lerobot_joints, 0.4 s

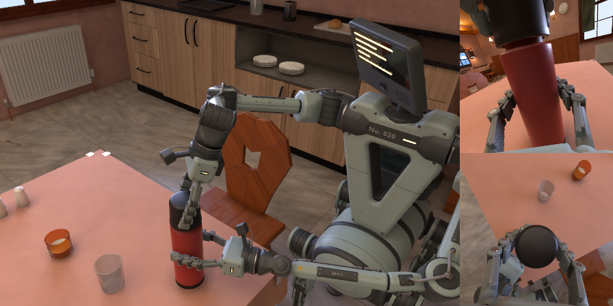R joints 100 39 -78 81 -105 105 75, 666 -265 234, 27 -21 -94, -61 -79 0, 71. L joints 62 7 -79 71 8 4 -127, 668 -273 119, 42 -91 1, -91 -42 0, 71. Torso joints 295. Camera 1099 239 803, -65 -55 -53, -65 76 1
{"right_j1.pos": 100.2, "right_j2.pos": 39.4, "right_j3.pos": -78.4, "right_j4.pos": 81.5, "right_j5.pos": -104.8, "right_j6.pos": 105.1, "right_j7.pos": 75.4, "right_grip.pos": 61, "left_j1.pos": 62.3, "left_j2.pos": 7.3, "left_j3.pos": -78.6, "left_j4.pos": 71.5, "left_j5.pos": 8.0, "left_j6.pos": 4.1, "left_j7.pos": -126.6, "left_grip.pos": 61, "t1.pos": 294.6}

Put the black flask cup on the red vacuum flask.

{"right_j1.pos": 110.6, "right_j2.pos": 32.5, "right_j3.pos": -97.1, "right_j4.pos": 71.8, "right_j5.pos": -94.1, "right_j6.pos": 105.1, "right_j7.pos": 103.3, "right_grip.pos": 49, "left_j1.pos": 62.8, "left_j2.pos": 7.4, "left_j3.pos": -79.0, "left_j4.pos": 71.6, "left_j5.pos": 8.3, "left_j6.pos": 3.6, "left_j7.pos": -126.2, "left_grip.pos": 50, "t1.pos": 293.4}
